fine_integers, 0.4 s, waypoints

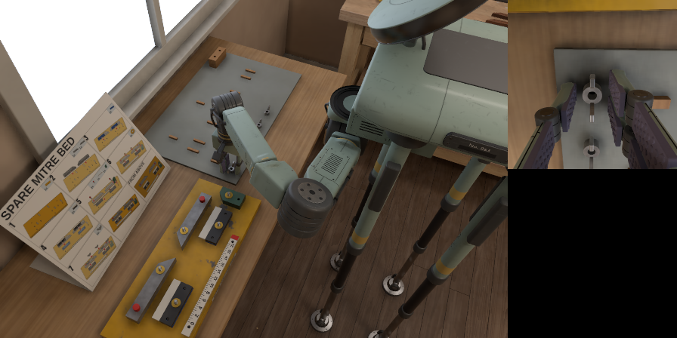R 525 122 30, 0 0 -100, 100 -1 0, 30. Base. Camera 160 802 1007, 24 -57 -79, -92 -40 1
52491,12189,3019,-22307,-22100,-16,3023,0,0,0

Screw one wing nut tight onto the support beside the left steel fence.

52499,12181,3016,-22305,-22102,-25,45,-47,-30,-1
